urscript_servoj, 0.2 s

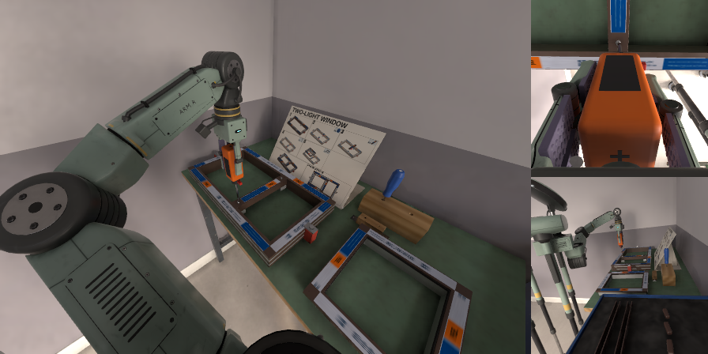R joints -83 111 68 91 -113 -111 14, 621 267 211, -2 1 -100, -49 -87 0, 42. Torso joints 613. Base. Camera 236 28 506, 75 27 -61, 33 -94 0
servoj([-1.4529, 1.9347, 1.1938, 1.5902, -1.9638, -1.9412, 0.2394])
rq_move(167)
set_torso([0.613])
set_base([0.000, 0.000, 0.0000])

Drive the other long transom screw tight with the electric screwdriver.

servoj([-1.4510, 1.9269, 1.2081, 1.6030, -1.9493, -1.9304, 0.2366])
rq_move(187)
set_base([0.000, 0.000, 0.0003])
